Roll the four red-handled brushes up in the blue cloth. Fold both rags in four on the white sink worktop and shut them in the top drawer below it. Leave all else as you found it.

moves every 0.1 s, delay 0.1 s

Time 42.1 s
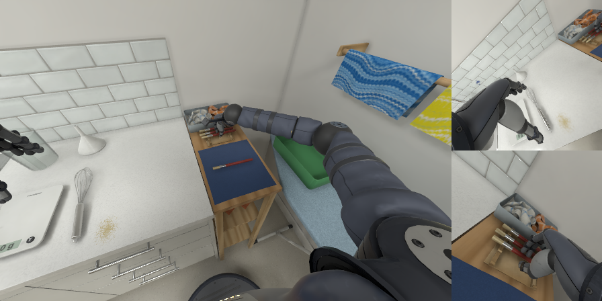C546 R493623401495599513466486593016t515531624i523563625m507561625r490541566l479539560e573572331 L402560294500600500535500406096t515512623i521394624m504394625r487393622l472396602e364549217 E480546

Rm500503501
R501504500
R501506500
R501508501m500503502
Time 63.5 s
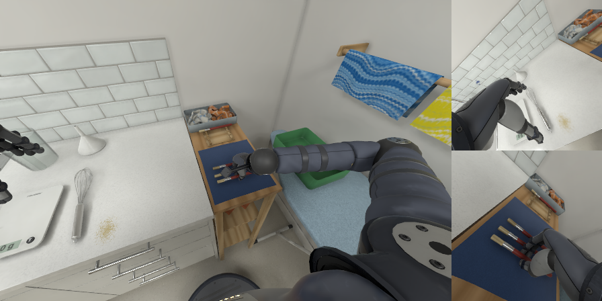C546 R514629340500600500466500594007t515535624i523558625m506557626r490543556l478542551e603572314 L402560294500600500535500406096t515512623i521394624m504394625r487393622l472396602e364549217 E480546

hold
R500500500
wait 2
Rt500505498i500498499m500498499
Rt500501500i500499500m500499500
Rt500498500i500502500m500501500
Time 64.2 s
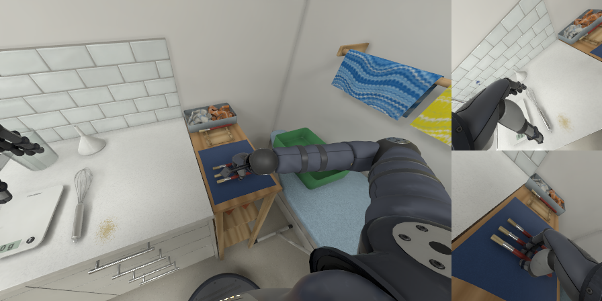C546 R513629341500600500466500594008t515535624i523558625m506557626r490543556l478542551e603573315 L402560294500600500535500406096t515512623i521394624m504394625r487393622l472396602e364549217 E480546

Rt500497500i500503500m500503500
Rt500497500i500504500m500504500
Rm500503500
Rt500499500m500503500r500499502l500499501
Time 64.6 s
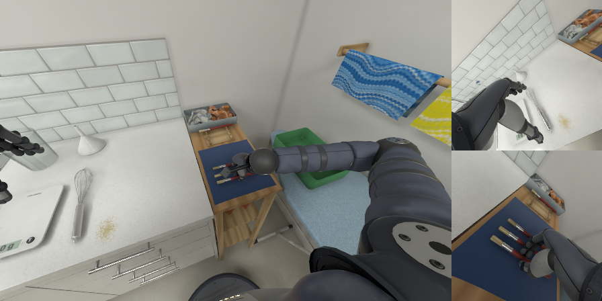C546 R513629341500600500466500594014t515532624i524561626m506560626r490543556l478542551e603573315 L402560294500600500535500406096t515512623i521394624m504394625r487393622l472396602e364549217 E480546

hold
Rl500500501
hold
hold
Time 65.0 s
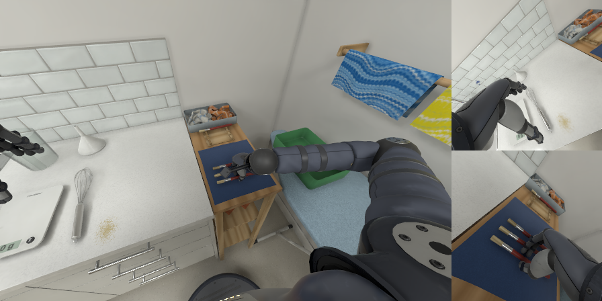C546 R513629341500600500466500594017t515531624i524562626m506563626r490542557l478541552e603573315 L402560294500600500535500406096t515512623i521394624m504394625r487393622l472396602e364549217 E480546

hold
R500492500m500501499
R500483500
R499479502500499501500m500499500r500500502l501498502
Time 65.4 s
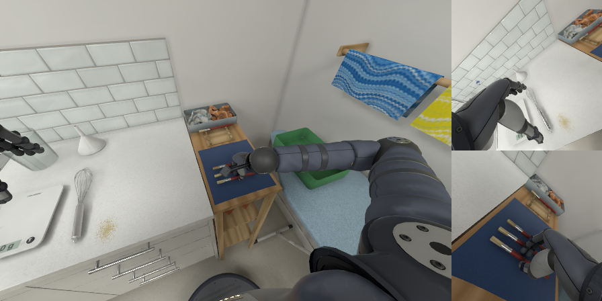C546 R513627340500600500466500594017t515531624i524562626m506563625r490542558l478541552e603572315 L402560294500600500535500406096t515512623i521394624m504394625r487393622l472396602e364549217 E480546

R499481504r500498503l501499503
R497485509501500500500r500499506l501498504
R495490514502500500500l501499505
R493494520502500501500r500500504
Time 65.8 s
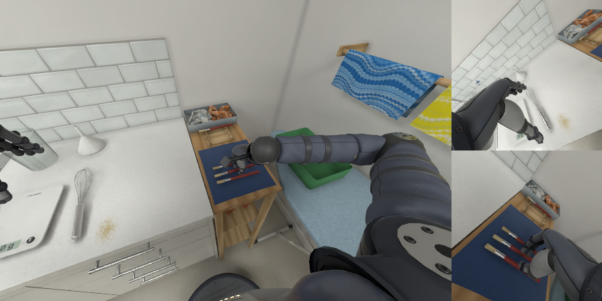C546 R512619343500600501465499594016t515531624i524562626m506562625r490540562l479539556e603569316 L402560294500600500535500406096t515512623i521394624m504394625r487393622l472396602e364549217 E480546

R492496524503500502500
R491497527504500502500r500500502l500500501e491498507
R490498529504500501500
R490497531504500501500l500500501
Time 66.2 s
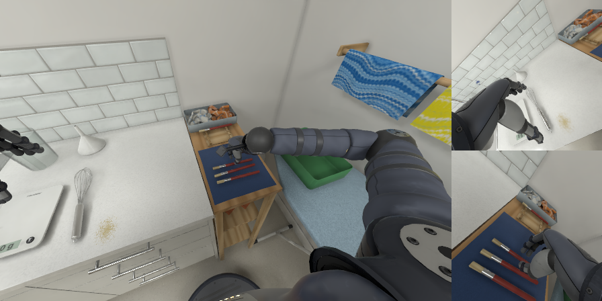C546 R509617354497600506465494594016t515531624i524562626m506562625r490540566l479539559e600569318 L402560294500600500535500406096t515512623i521394624m504394625r487393622l472396602e364549217 E480546

R489497531504500502500
R489496532504500502500
R489496533504500502500
R488497534505500502500
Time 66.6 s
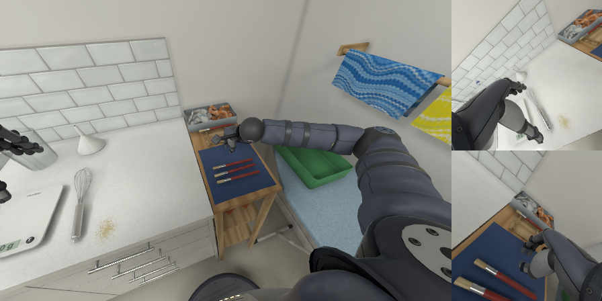C546 R503616370495599512466487593016t515531624i524562626m506562625r490540566l479539560e593570322 L402560294500600500535500406096t515512623i521394624m504394625r487393622l472396602e364549217 E480546

R488497534505500501500e484500509
R488497534505501501500e484498509
R489496534505501502500
R489497532504500502500
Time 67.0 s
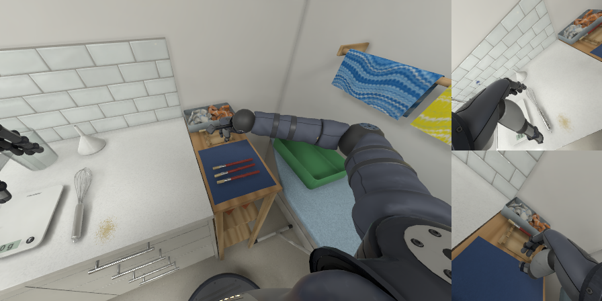C546 R498615383494598518466481592016t515531624i524562626m506562625r490540566l479539560e588570325 L402560294500600500535500406096t515512623i521394624m504394625r487393622l472396602e364549217 E480546

R489497532504500502500
R489497531504500502500
R490497529504500501500
R491498527504500501500
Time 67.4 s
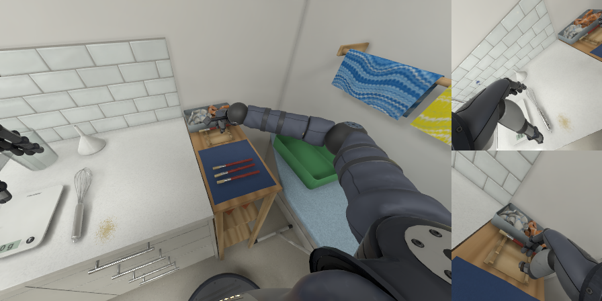C546 R493613399491597523467475591016t515531624i524562626m506562625r490540566l479539560e578571329 L402560294500600500535500406096t515512623i521394624m504394625r487393622l472396602e364549217 E480546

R491499525504500502500
R492502523e484500505
R493506521e483499505
R494510518501500500500
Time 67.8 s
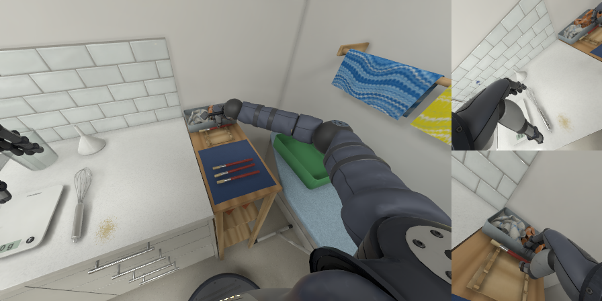C546 R490614408489596526467472590016t515531624i524562626m506562625r490540566l479539560e573571330 L402560294500600500535500406096t515512623i521394624m504394625r487393622l472396602e364549217 E480546

R494514514
R496516510
R498516507
R499511503
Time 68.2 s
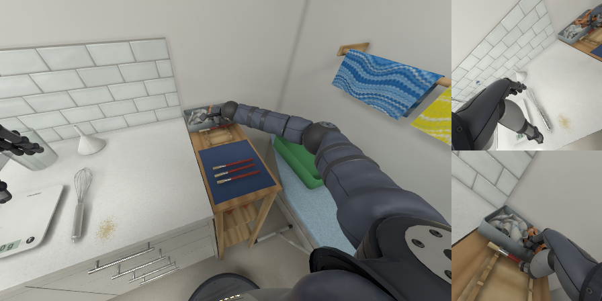C546 R488621414489596527467471590016t515531624i524562626m506562625r490540566l479539560e566574331 L402560294500600500535500406096t515512623i521394624m504394625r487393622l472396602e364549217 E480546

R500504501
hold
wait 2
R500503500m500501500
R501504500
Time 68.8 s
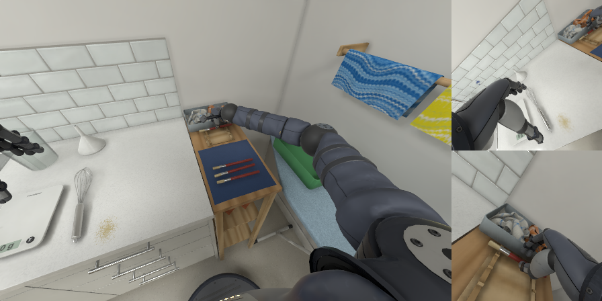C546 R487621414489596527467471590016t515531624i524562626m506562625r490540566l479539560e566574331 L402560294500600500535500406096t515512623i521394624m504394625r487393622l472396602e364549217 E480546

R501506500
R501508500
R501510501499501499500
R501512501
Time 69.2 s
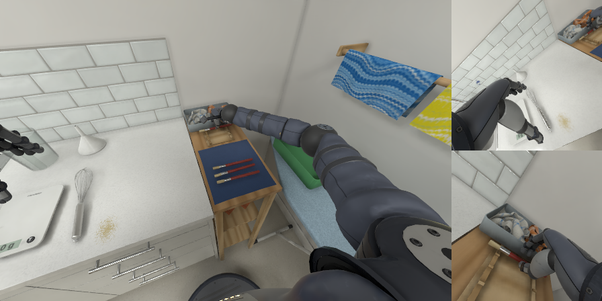C546 R487622415489595528467470590017t515531624i524562626m506563625r490540566l479539560e566575332 L402560294500600500535500406096t515512623i521394624m504394625r487393622l472396602e364549218 E480546

R500510501
R501504500
R501502497
R502502496
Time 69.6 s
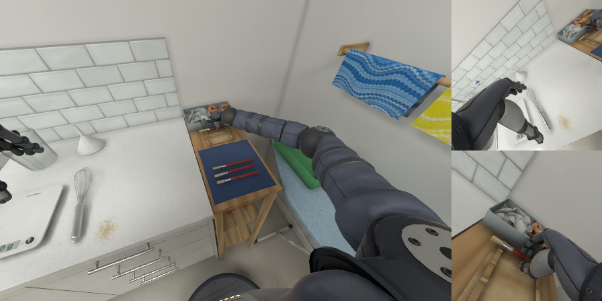C546 R488626414490596527468471590017t515531624i524562626m506563625r490540566l479539560e565576331 L402560294500600500535500406096t515512623i521394624m504394625r487393622l472396602e364549217 E480546

R501503497
R501503499m500499500
R500502499
Rt501500500
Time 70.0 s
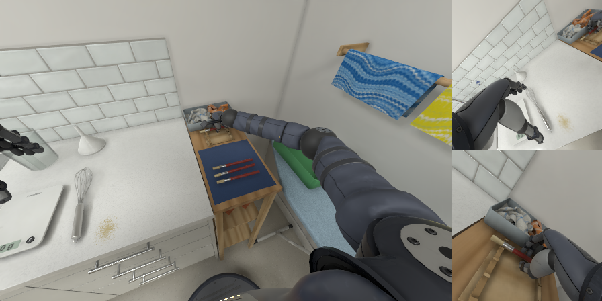C546 R488626413490596527468471590016t514531624i524562626m506563625r490540566l479539560e566577331 L402560294500600500535500406096t515512623i521394624m504394625r487393622l472396602e364549217 E480546

hold
hold
Rt501504500i500494500m500495500
hold
Ri500494500m500495500
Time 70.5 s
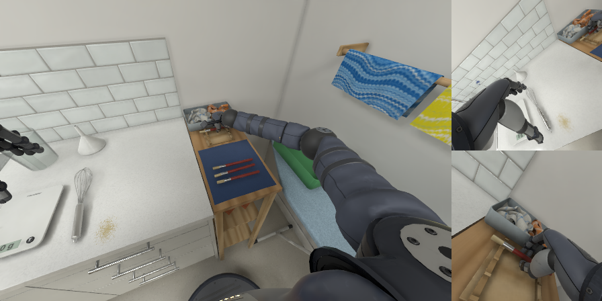C546 R488627413490596527468471590011t515534624i524560626m506560626r490540566l479539560e566577331 L402560294500600500535500406096t515512623i521394624m504394625r487393622l472396602e364549217 E480546

Rt500499500i500497499m500499499
Rt500504499i499496498m500497498r500500499l500500499
Rt501508498i499494498m500495498r500500497l501500498
Rt501509497m500495498l501500497
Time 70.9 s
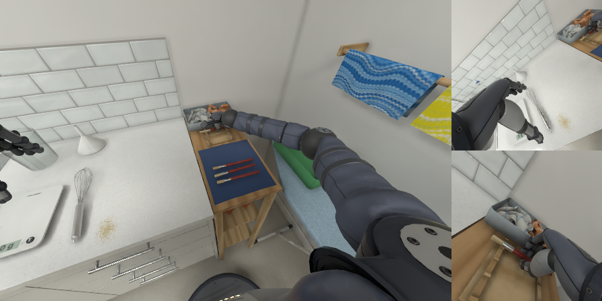C546 R488627413490596527468471590008t515535624i524558626m506559625r490540566l479539559e566577330 L402560294500600500535500406096t515512623i521394624m504394625r487393622l472396602e364549217 E480546

Ri499493498r500500497
Rr500500497l501500497
Rm499495498r500500497
Rr500500497l500501498
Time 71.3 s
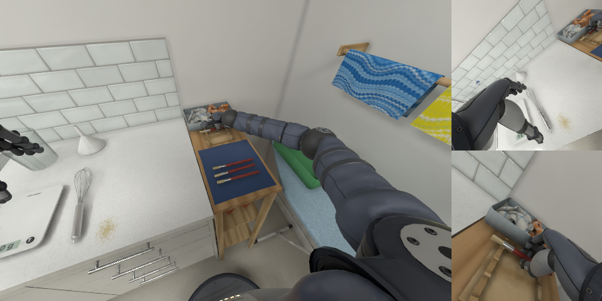C546 R488627413490596527468471590007t515536624i524558626m507558625r490540561l479539555e566577330 L402560294500600500535500406096t515512623i521394624m504394625r487393622l472396602e364549217 E480546

Rr500500497l500500498
hold
Rr500501497l500501498
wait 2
R501498499
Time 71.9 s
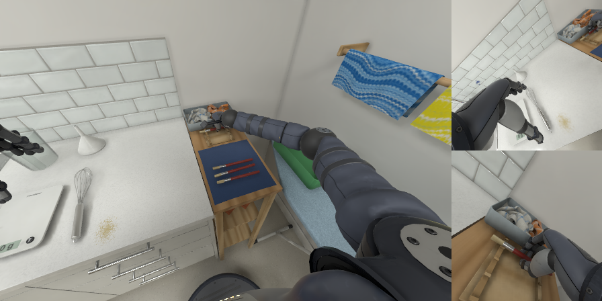C546 R488627413490596527468471590007t515536624i524558626m506558625r490541557l479540552e566577330 L402560294500600500535500406096t515512623i521394624m504394625r487393622l472396602e364549217 E480546

R501497499r499501499l500501499
R501495499
R501493498
R501491497m500496498r500502499l500501500
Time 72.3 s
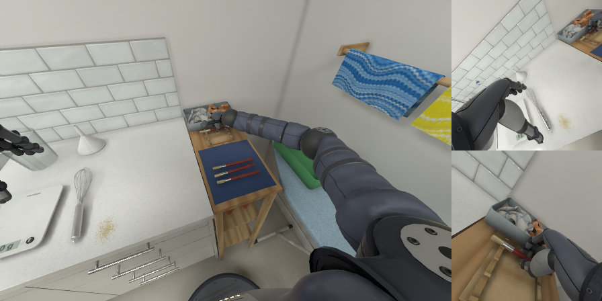C546 R488626412490596527467471590007t515536624i524558626m506558625r490542556l478541551e567577330 L402560294500600500535500406096t515512623i521394624m504394625r487393622l472396602e364549217 E480546

R501493498
hold
hold
hold
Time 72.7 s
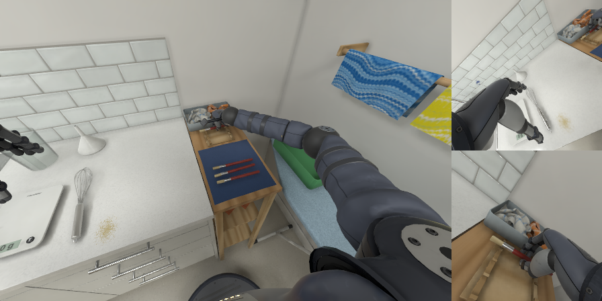C546 R489624412490596527468471590007t515535624i524557626m506558625r490543556l478542551e567576331 L402560294500600500535500406096t515512623i521394624m504394625r487393622l472396602e364549217 E480546

hold
R502495496
R503491492
R504490489e512493499
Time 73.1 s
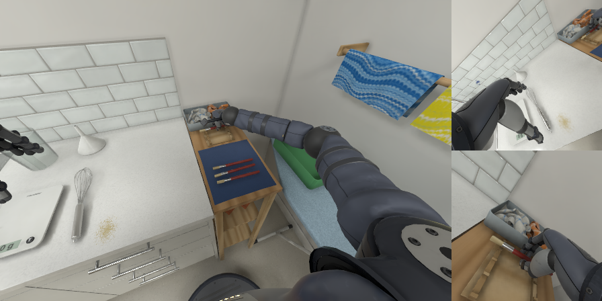C546 R489623411490596527468471590007t515535624i524557626m506558625r490543556l478542551e568576330 L402560294500600500535500406096t515512623i521394624m504394625r487393622l472396602e364549217 E480546

R504492488
R505495487499500500500
R505497486498500499500
R505499485498500499500
